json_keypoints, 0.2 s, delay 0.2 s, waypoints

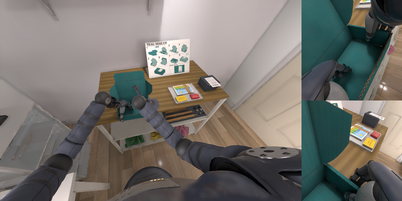R 538 -118 853, 33 11 -94, 19 -98 -5, 4, tips 16 35 123, 21 56 123, 4 51 127, -12 48 122, -28 49 109. L 510 47 851, -28 -5 -96, -79 58 20, 96, tips 16 9 122, 21 -104 125, 5 -110 124, -12 -105 122, -28 -105 102. Base. Head -14 50. Camera 121 -19 1424, 63 -16 -76, -24 -97 0
{"right": {"points": [498.7, -131.4, 965.2, 536.1, -106.6, 853.3, 540.6, -129.9, 852.2], "thumb": [16.2, 34.7, 123.0], "index": [20.7, 56.0, 122.7], "middle": [3.6, 50.9, 126.6], "ring": [-12.3, 48.4, 122.0], "little": [-28.0, 49.3, 109.5]}, "left": {"points": [544.2, 52.4, 965.9, 464.5, 80.0, 862.7, 556.4, 13.2, 839.1], "thumb": [16.2, 9.3, 122.2], "index": [21.2, -103.9, 124.9], "middle": [5.1, -109.8, 123.7], "ring": [-11.6, -104.6, 122.1], "little": [-27.9, -104.9, 101.9]}, "base": [0.0, 0.0, 0.000], "head": [-0.244, 0.872]}

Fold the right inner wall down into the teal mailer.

{"right": {"points": [501.0, -131.3, 962.9, 538.9, -107.7, 851.1, 542.6, -127.4, 850.0], "thumb": [19.0, 62.9, 109.1], "index": [20.4, 55.6, 123.0], "middle": [6.6, 24.9, 108.6], "ring": [-11.7, 45.4, 120.5], "little": [-28.0, 49.2, 109.5]}, "left": {"points": [547.3, 52.2, 950.0, 462.1, 82.0, 852.0, 552.0, 15.1, 822.1], "thumb": [12.8, 7.3, 122.3], "index": [21.2, -105.7, 124.9], "middle": [2.3, -106.4, 125.9], "ring": [-14.6, -113.4, 120.1], "little": [-27.8, -105.0, 102.1]}, "base": [0.1, 0.0, 0.000]}
